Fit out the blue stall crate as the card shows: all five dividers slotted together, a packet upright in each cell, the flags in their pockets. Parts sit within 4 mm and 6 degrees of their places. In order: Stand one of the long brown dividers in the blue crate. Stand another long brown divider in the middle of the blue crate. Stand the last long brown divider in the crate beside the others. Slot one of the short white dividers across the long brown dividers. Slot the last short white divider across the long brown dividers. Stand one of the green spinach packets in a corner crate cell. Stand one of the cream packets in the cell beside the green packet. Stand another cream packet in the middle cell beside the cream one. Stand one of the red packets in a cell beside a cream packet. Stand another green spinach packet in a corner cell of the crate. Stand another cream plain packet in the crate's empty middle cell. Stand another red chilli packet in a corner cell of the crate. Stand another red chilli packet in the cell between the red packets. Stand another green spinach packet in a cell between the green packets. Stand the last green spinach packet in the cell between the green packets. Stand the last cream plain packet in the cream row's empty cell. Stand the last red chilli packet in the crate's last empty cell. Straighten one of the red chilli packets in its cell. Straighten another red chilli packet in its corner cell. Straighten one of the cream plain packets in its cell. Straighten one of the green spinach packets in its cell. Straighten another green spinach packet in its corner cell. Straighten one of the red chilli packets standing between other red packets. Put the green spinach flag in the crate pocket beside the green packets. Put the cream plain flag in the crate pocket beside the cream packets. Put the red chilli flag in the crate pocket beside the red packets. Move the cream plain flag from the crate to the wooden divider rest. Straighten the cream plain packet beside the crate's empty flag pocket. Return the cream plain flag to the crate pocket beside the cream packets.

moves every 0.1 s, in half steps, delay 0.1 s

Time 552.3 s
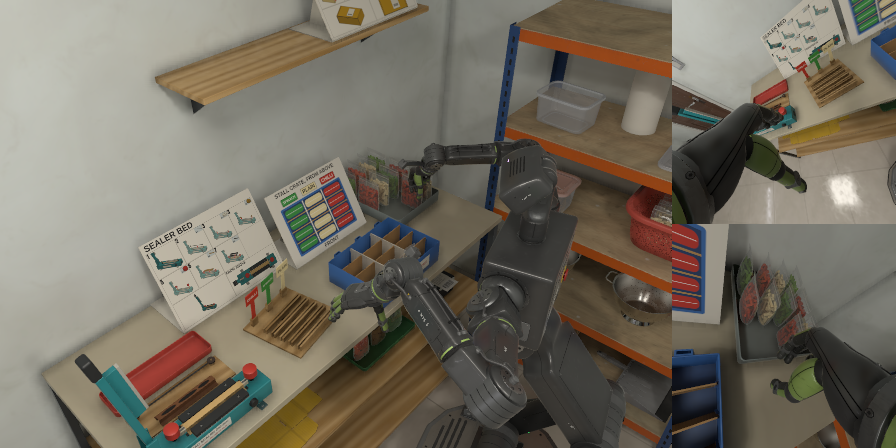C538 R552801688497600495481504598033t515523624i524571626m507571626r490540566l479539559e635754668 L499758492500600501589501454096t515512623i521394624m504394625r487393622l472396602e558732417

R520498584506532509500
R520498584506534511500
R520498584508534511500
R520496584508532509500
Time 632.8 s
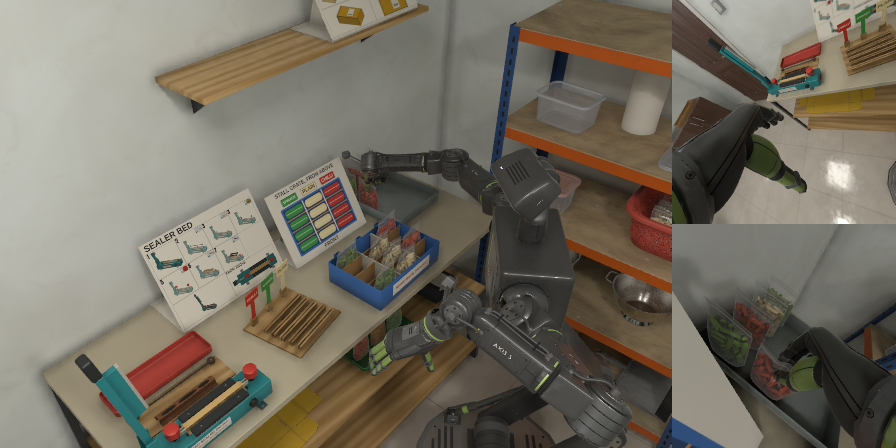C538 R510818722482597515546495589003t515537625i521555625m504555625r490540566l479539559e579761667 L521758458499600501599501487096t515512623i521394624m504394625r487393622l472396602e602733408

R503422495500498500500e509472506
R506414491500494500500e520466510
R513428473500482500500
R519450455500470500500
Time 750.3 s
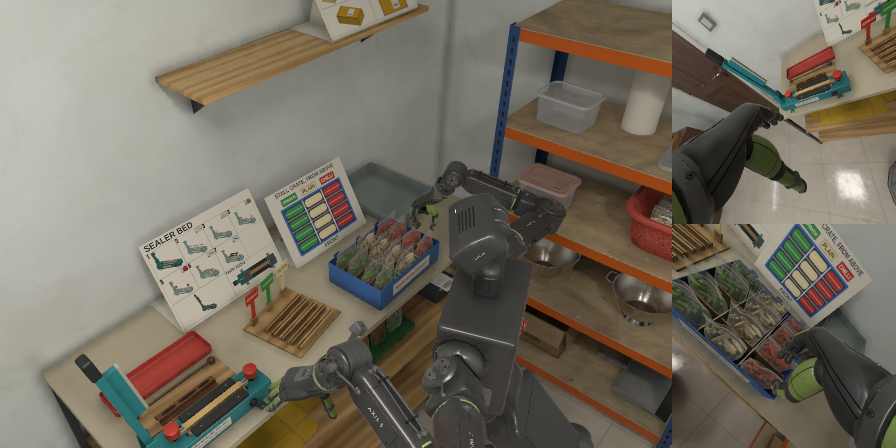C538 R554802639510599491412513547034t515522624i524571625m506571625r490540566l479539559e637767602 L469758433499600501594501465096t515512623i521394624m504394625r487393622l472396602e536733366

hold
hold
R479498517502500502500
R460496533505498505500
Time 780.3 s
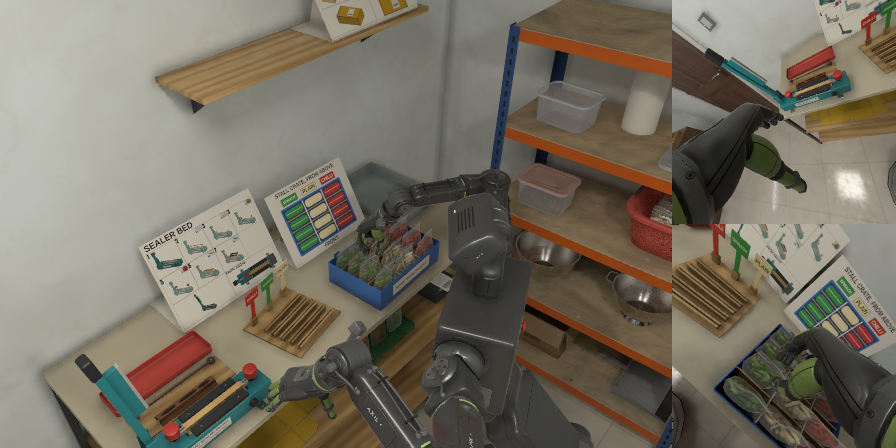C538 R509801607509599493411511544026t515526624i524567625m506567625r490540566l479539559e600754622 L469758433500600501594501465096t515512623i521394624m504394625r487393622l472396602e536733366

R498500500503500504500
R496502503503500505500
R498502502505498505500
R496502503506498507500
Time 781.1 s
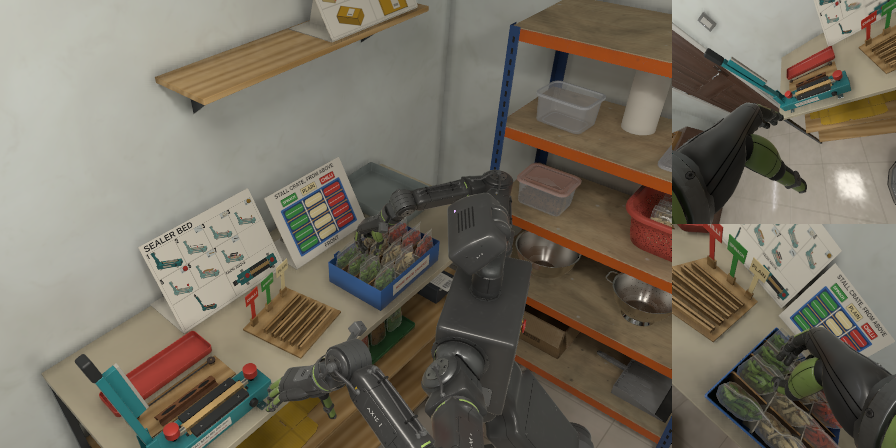C538 R508802608502600498410502544025t515526624i524567625m506567625r490540566l479539559e602755622 L469758433500600501594501465096t515512623i521394624m504394625r487393622l472396602e536733366

R498508500505500505500
R498516500503500505500
R498528502
R500538500
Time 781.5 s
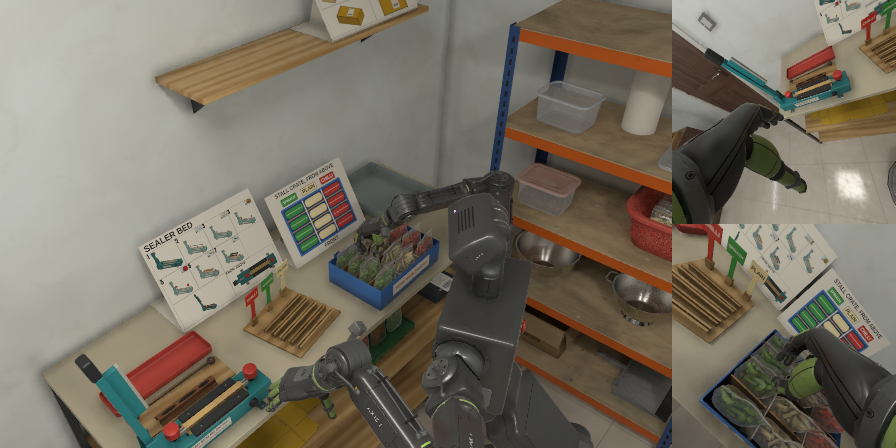C538 R507805609497600502410497543025t515526624i524567625m506567625r490540566l479539559e604756621 L469758433500600501594501465096t515512623i521394624m504394625r487393622l472396602e536733366

R500540498
R504540497
R505538497502500500500
R505536495
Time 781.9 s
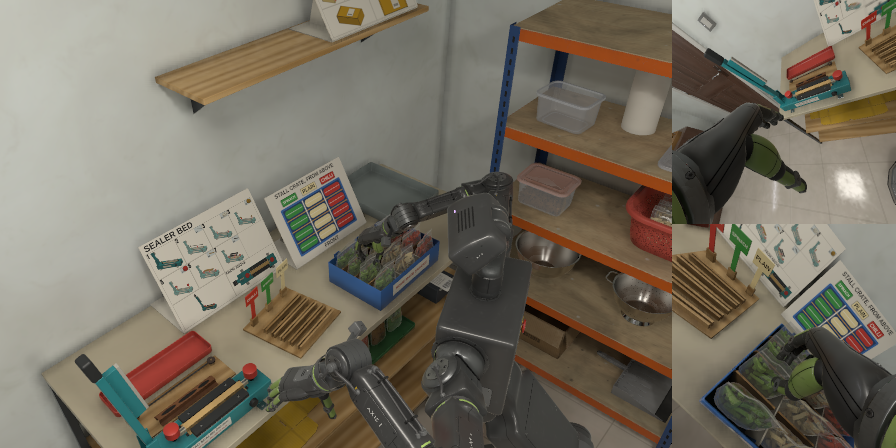C538 R508813608497600502410497543025t515526624i524567625m506567625r490540566l479539559e604756621 L469758433500600501594501465096t515512623i521394624m504394625r487393622l472396602e536733366

R503522495
hold
hold
hold
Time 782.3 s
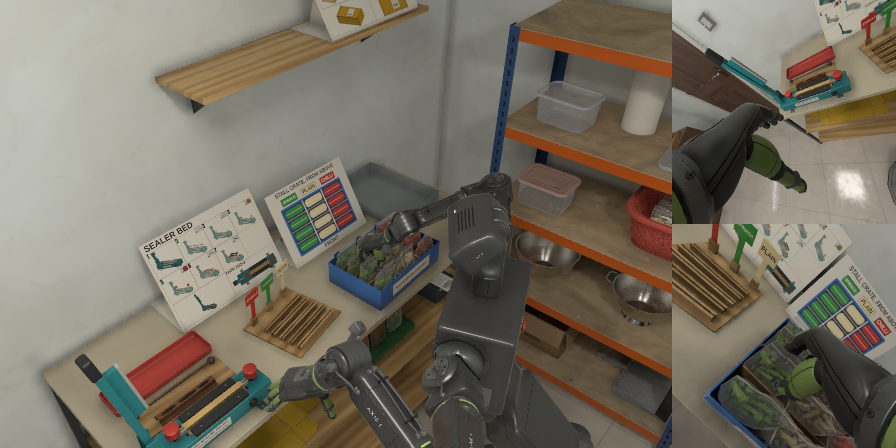C538 R508818608497600502410496543025t515526624i524567625m506567625r490540566l479539559e603757622 L469758433500600501594501465096t515512623i521394624m504394625r487393622l472396602e536733366

Rt500513500i498493500m498491500
Rt500515499
Rt500512499i498493500m498490499
Ri499492499m500492498
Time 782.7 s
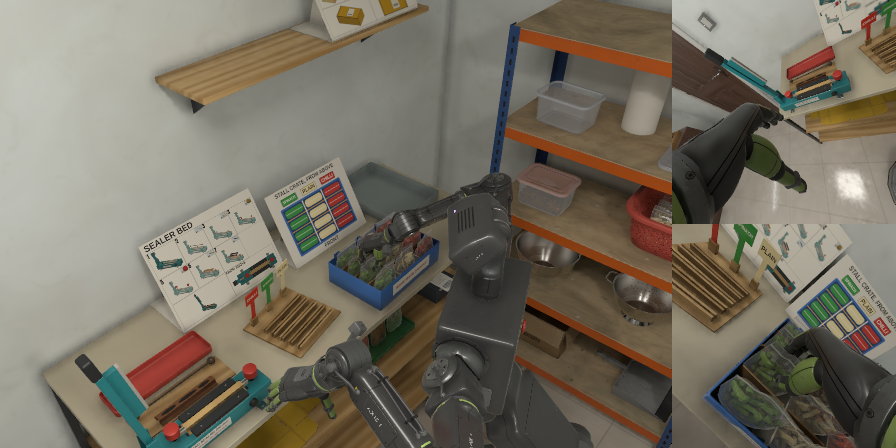C538 R508818608497600502410497543010t515536624i522562625m504560625r490540566l479539559e603757622 L469758433500600501594501465096t515512623i521394624m504394625r487393622l472396602e536733366

Ri499491499
hold
hold
hold
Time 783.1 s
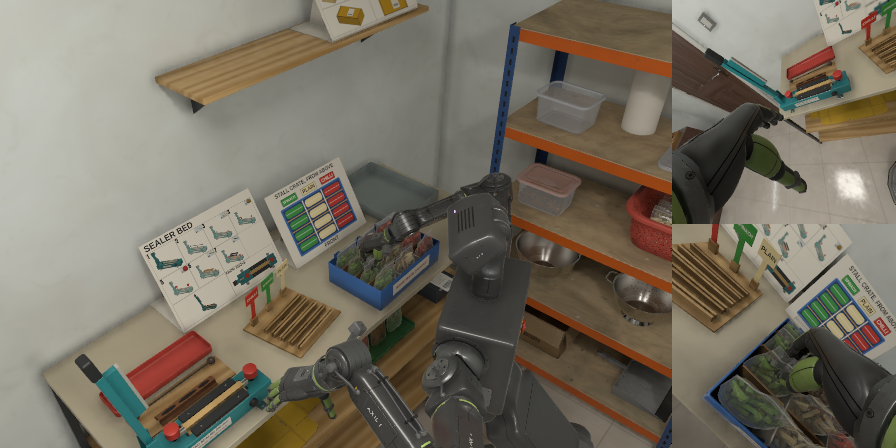C538 R508818608497600502410497543001t515538624i521555625m504554624r490540566l479539559e603757622 L469758433500600501594501465096t515512623i521394624m504394625r487393622l472396602e536733366

hold
R502490500498500498500
R502480500495500495500
R502482500495500495500
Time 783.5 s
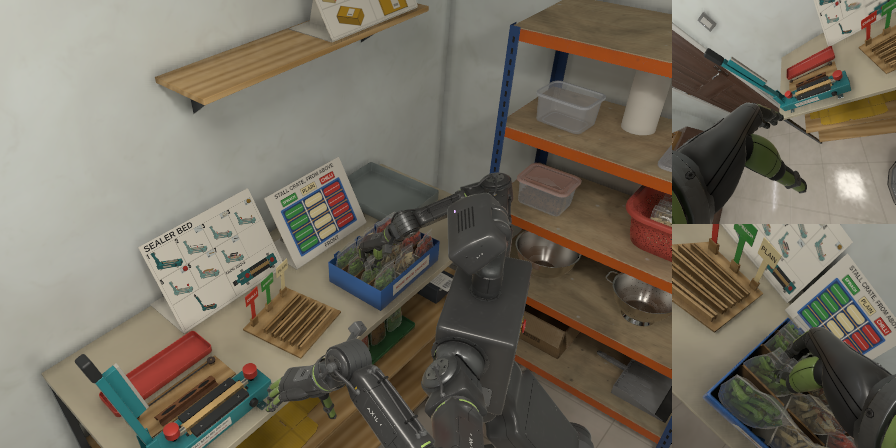C538 R509818608498600502410497543001t515538624i521554625m504554624r490540566l479539559e603757621 L469758433500600501594501465096t515512623i521394624m504394625r487393622l472396602e536733366

R502490498495500495500
R500496500497502495500
R500496500497502496500
R500496498497500496500
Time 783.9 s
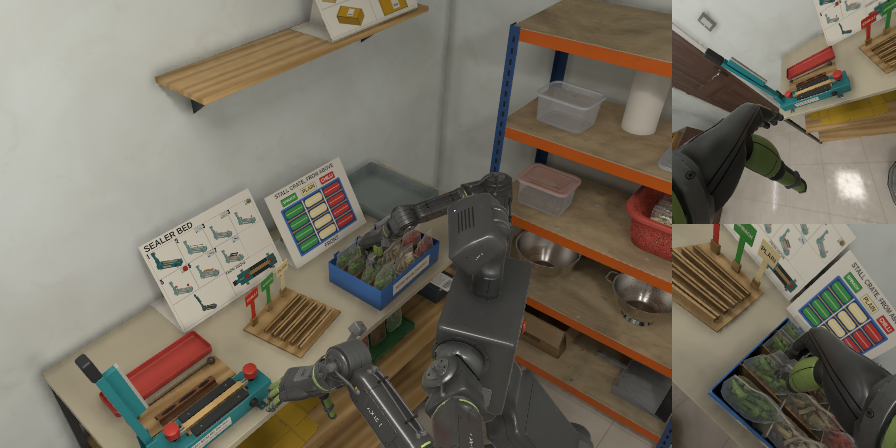C538 R509815607502600498410503544001t515538624i521554625m504554624r490540566l479539559e603757622 L469758433500600501594501465096t515512623i521394624m504394625r487393622l472396602e536733366

R500496498497500495500
R500500498497500496500
R500506500
R500514500
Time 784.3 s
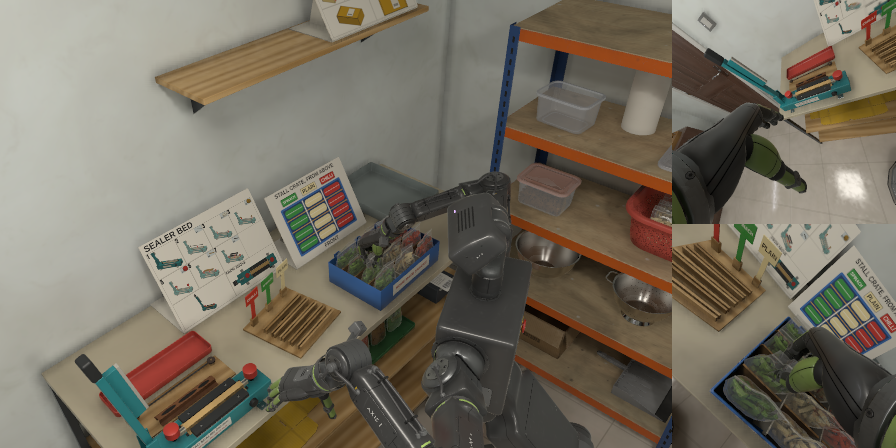C538 R509815607505600496410506544001t515538624i521554625m504554624r490540566l479539559e602756622 L469758433500600501594501465096t515512623i521394624m504394625r487393622l472396602e536733366

R500516500
R500510500
hold
hold
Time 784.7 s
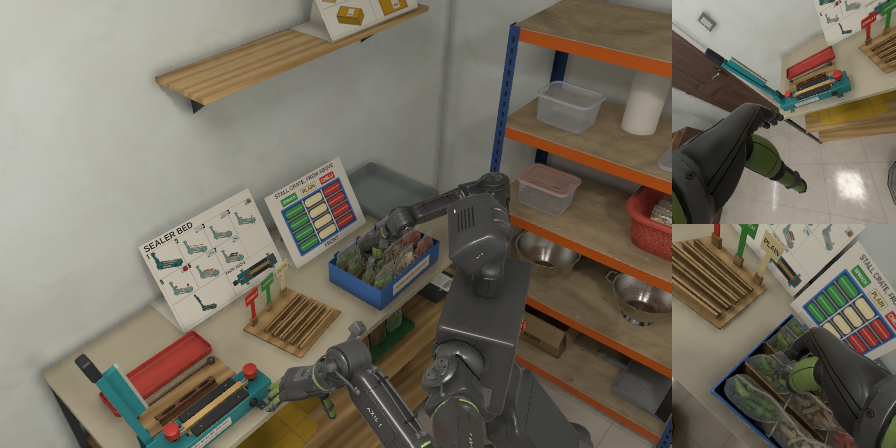C538 R509818607505600496410506544001t515538624i521554625m504554624r490540566l479539559e601757622 L469758433500600501594501465096t515512623i521394624m504394625r487393622l472396602e536733366

hold
Rt500489500i504513500m502513501
Rt500485500i504517500m503517501
Ri503514500
R500494500t500496500i501504500m501504500
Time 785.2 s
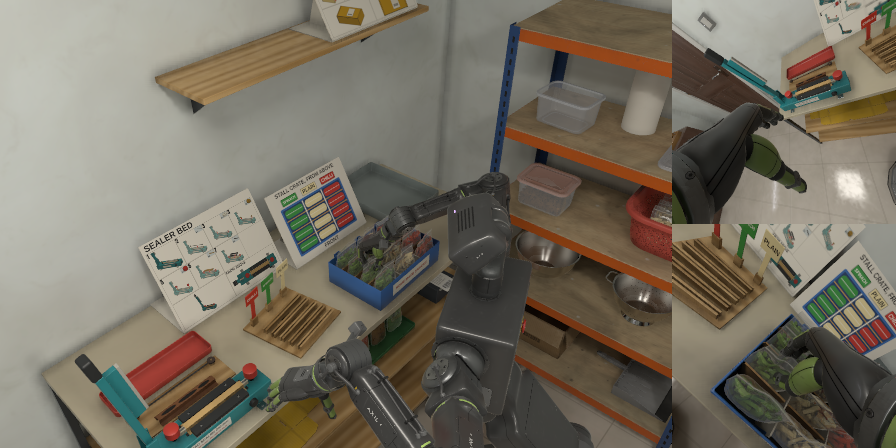C538 R509818607505600496410506544018t515530624i523564625m506564625r490540566l479539559e601757622 L469758433500600501594501465096t515512623i521394624m504394625r487393622l472396602e536733366

R500476500i499499500m499498500
R500456500i499498500
R500444500
R500440500
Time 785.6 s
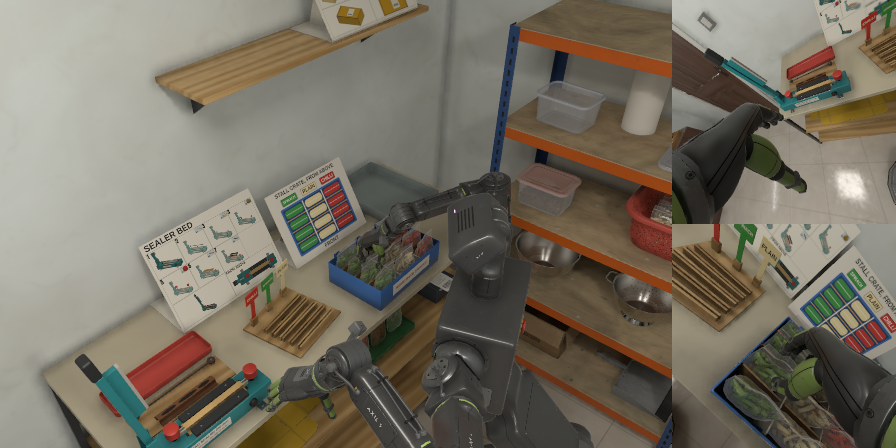C538 R509813607504600496410506544026t515526624i524568625m506567625r490540566l479539559e602756622 L469758433500600501594501465096t515512623i521394624m504394625r487393622l472396602e536733366

R500448500
R500460500
R500476500
hold
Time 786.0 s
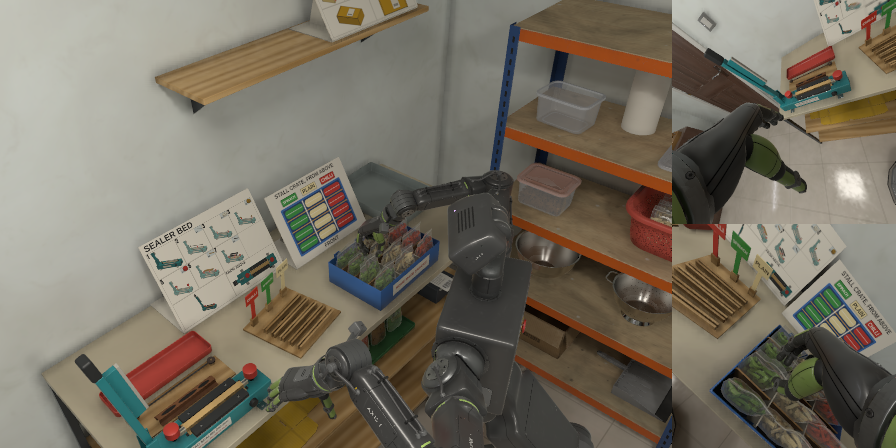C538 R509802607505600496410506544026t515526624i523567625m506567625r490540566l479539559e603755622 L469758433500600501594501465096t515512623i521394624m504394625r487393622l472396602e536733366

hold
hold
hold
hold
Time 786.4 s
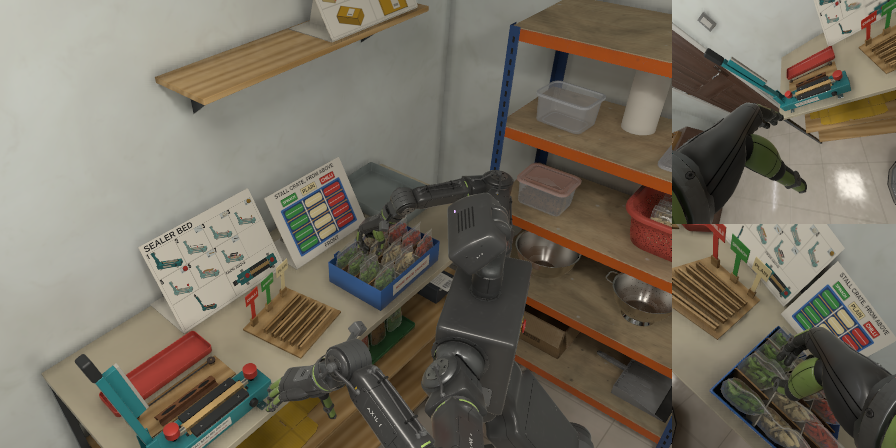C538 R509801607505600496410506544026t515526624i523567625m506567625r490540566l479539559e602755622 L469758433500600501594501465096t515512623i521394624m504394625r487393622l472396602e536733366

hold
hold
hold
hold
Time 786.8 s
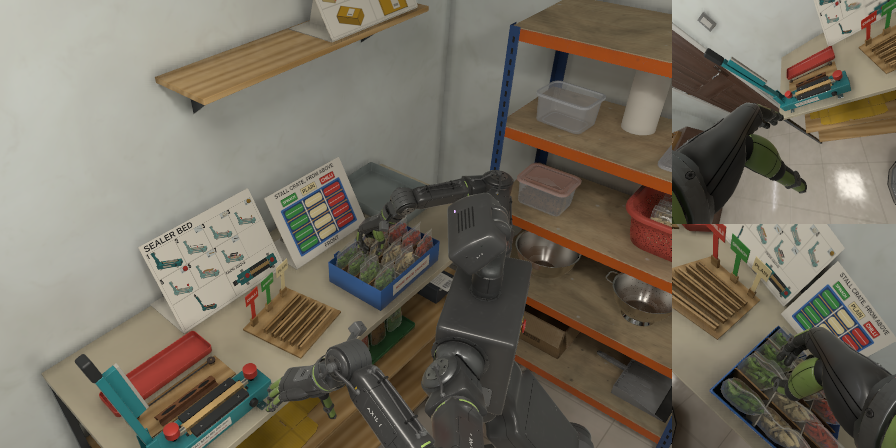C538 R509801607505600496410506544026t515526624i523567625m506567625r490540566l479539559e602755622 L469758433500600501594501465096t515512623i521394624m504394625r487393622l472396602e536733366

hold
hold
hold
hold
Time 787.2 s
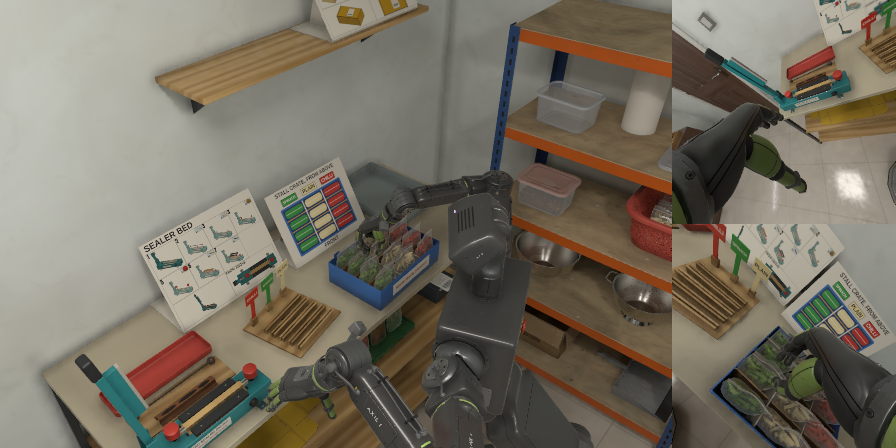C538 R509801607505600496410506544026t515526624i523567625m506567625r490540566l479539559e602755622 L469758433500600501594501465096t515512623i521394624m504394625r487393622l472396602e536733366

hold
hold
R479500517500500502500
R458500535
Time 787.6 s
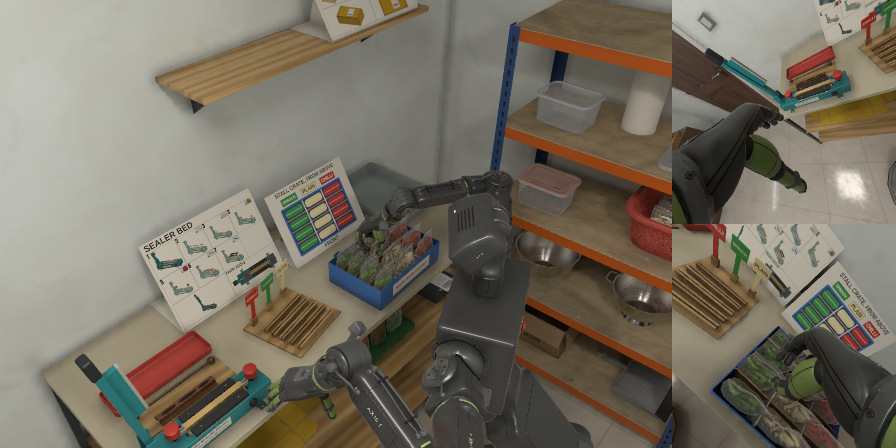C538 R509801607504600496410506544026t515526624i523567625m506567625r490540566l479539559e602755622 L469758433500600501594501465096t515512623i521394624m504394625r487393622l472396602e536733366

R446502546502500502500
R441502551503498504500
R442502553503498504500
R445502550503500504500e458496503
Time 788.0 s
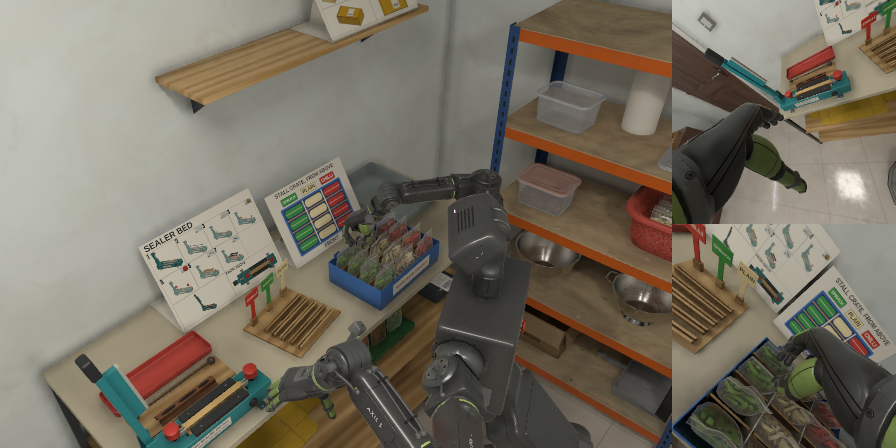C538 R497802618503600497410504543026t515526624i523567625m506567625r490540566l479539559e594755623 L469758433500600501594501465096t515512623i521394624m504394625r487393622l472396602e536733366

R462518534e469496500
R479536517502500502500
R493548506502500502500
R500554502
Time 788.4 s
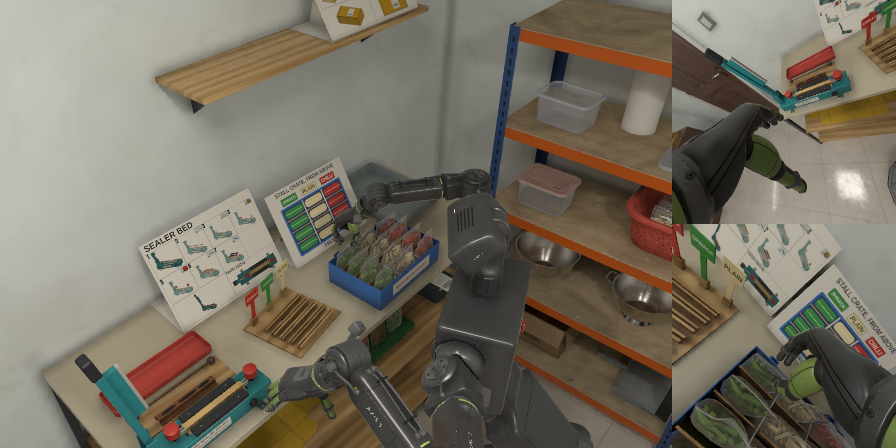C538 R489808624502600498410503543026t515526624i523567625m506567625r490540566l479539559e587755624 L469758433500600501594501465096t515512623i521394624m504394625r487393622l472396602e537733366

R502552500
R500542500
R500524500
hold
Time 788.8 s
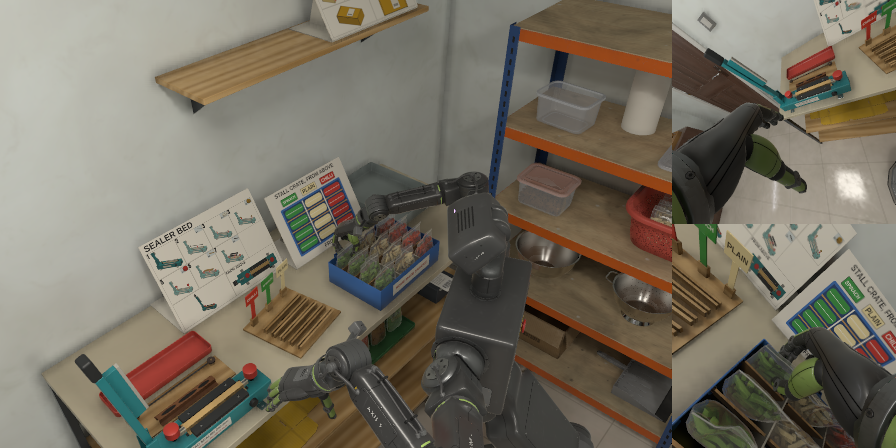C538 R489818625502600498410502543026t515526624i523567625m506567625r490540566l479539559e586757624 L469758433500600501594501465096t515512623i521394624m504394625r487393622l472396602e536733366

hold
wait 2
Rt500508500i498493500m498493500
Rt500515499m498491500
Ri498493500m499490499
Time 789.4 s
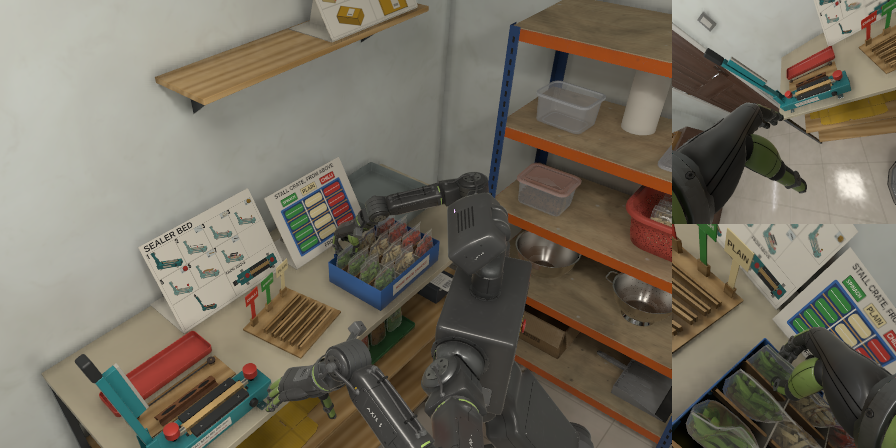C538 R489818625501600499410502543023t515528624i523566625m505565625r490540566l479539559e586758624 L469758433500600501594501465096t515512623i521394624m504394625r487393622l472396602e536733366

Ri499492499m500491498
Ri499492499
Ri500492499
Ri500494499
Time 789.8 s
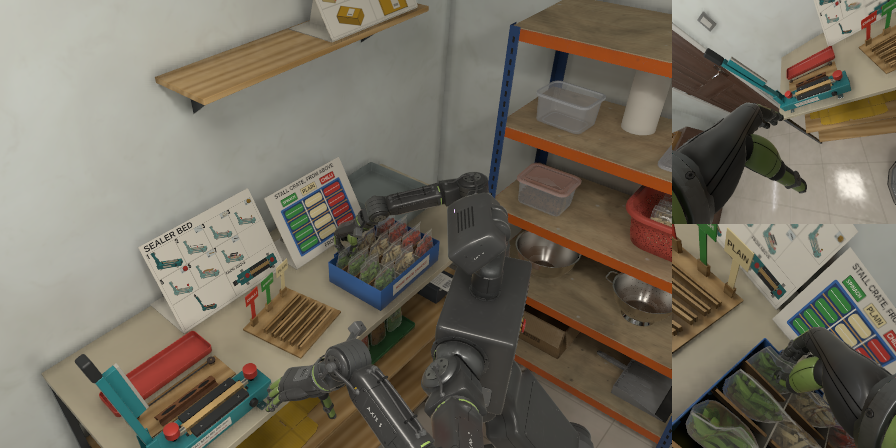C538 R489818625501600499410502543004t515537624i521558625m504555624r490540566l479539559e586758624 L469758433500600501594501465096t515512623i521394624m504394625r487393622l472396602e536733366

hold
hold
R500488500500502498500
R500480500497502496500
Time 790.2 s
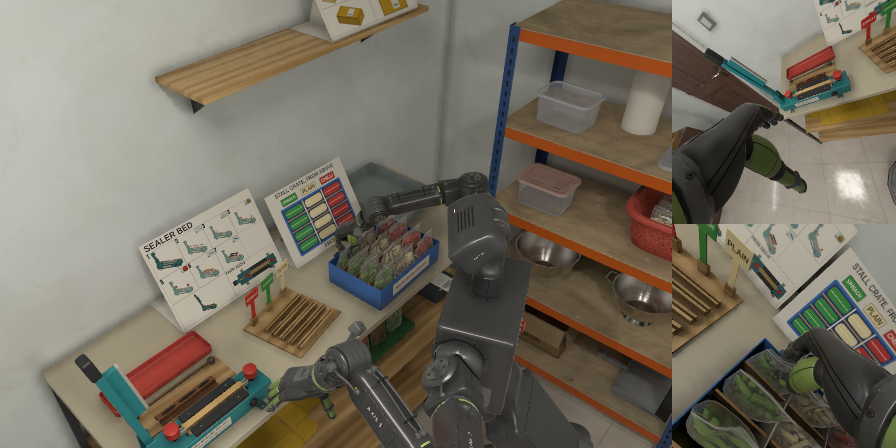C538 R489818625501600499410502543002t515537624i521554625m504554624r490540566l479539559e586758624 L469758433500600501594501465096t515512623i521394624m504394625r487393622l472396602e536733366

R498482498497502496500
R498490498497502495500
R496494501495502495500
hold
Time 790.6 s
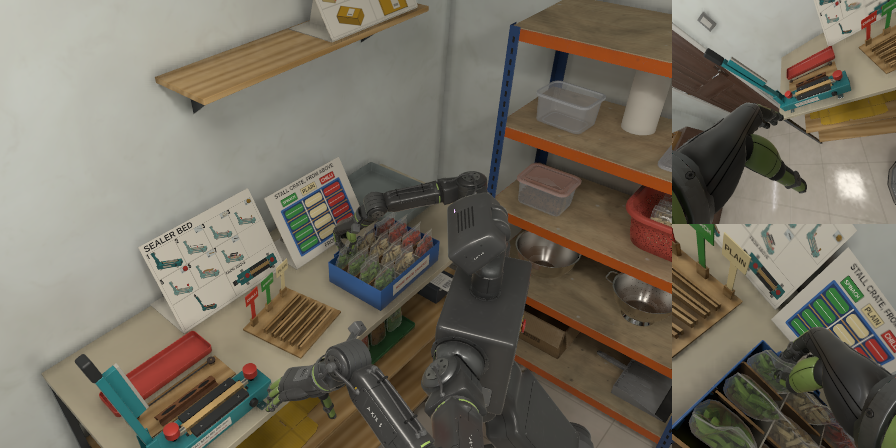C538 R489816625504600496411506545002t515537624i521554625m504554624r490540566l479539559e585757624 L469758433500600501594501465096t515512623i521394624m504394625r487393622l472396602e536733366

R498496500497502496500
R498496500497502496500
R498500500
R500504500
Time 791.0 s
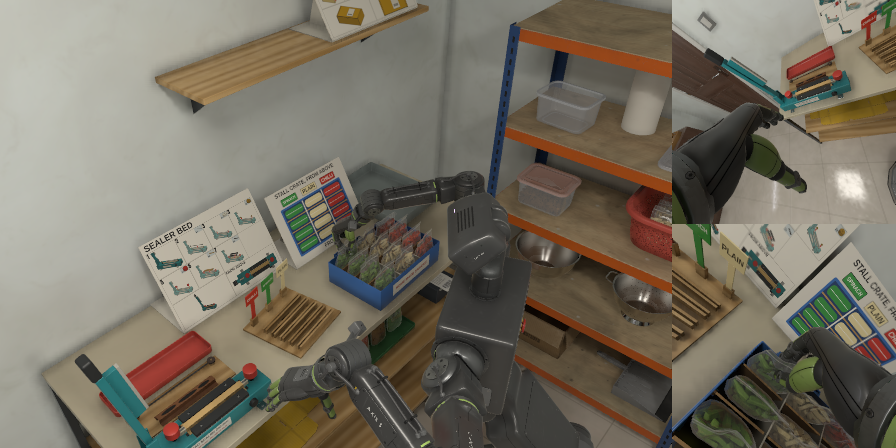C538 R488815625507600494411509546002t515538624i521554625m504554624r490540566l479539559e583757624 L469758433500600501594501465096t515512623i521394624m504394625r487393622l472396602e536733366

R500512500
R500516500
R502510500
hold
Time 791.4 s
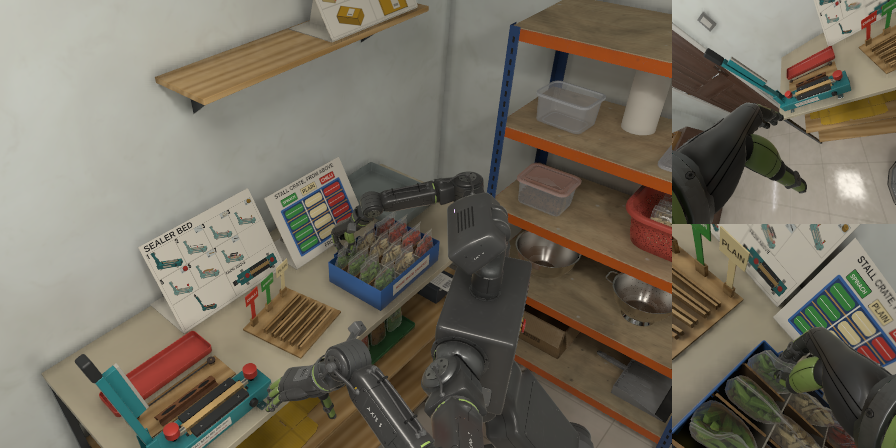C538 R488818625507600493411509546002t515538624i521554625m504554624r490540566l479539559e582757624 L469758433500600501594501465096t515512623i521394624m504394625r487393622l472396602e536733366

hold
hold
hold
hold
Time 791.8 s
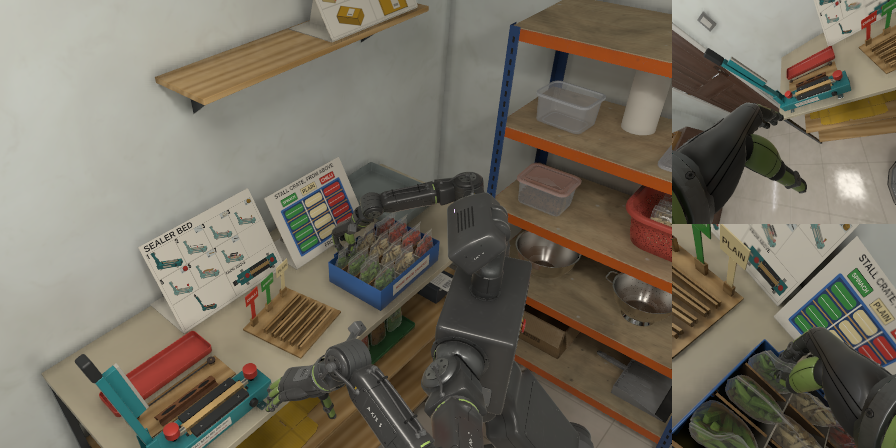C538 R488818625507600493411509546002t515538624i521554625m504554624r490540566l479539559e583757624 L469758433500600501594501465096t515512623i521394624m504394625r487393622l472396602e536733366

hold
hold
Rt500489500i503512500m503513501
Rt500486500i504516500m503516501
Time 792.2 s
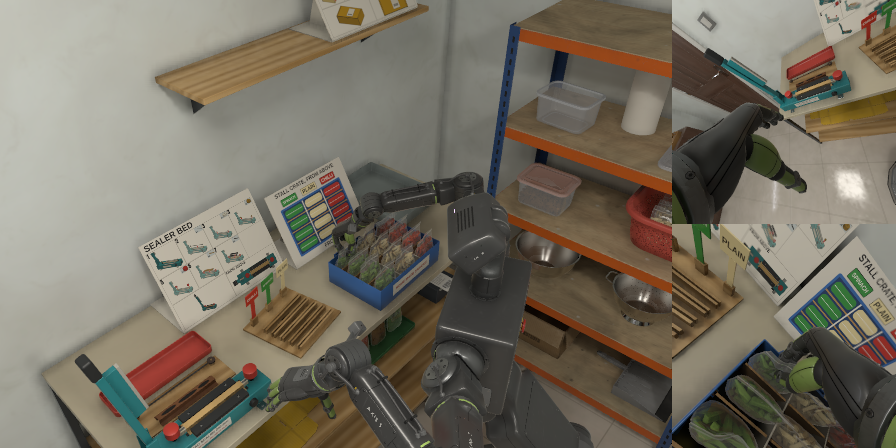C538 R488818625507600493411509546002t515538624i521554625m504554624r490540566l479539559e583757624 L469758433500600501594501465096t515512623i521394624m504394625r487393622l472396602e536733366

Rt500487500i503514500m503514501
R502494500t500496500i500504500m500504500
R502476500t500501500i499499500m499498500
R502456498i499498500
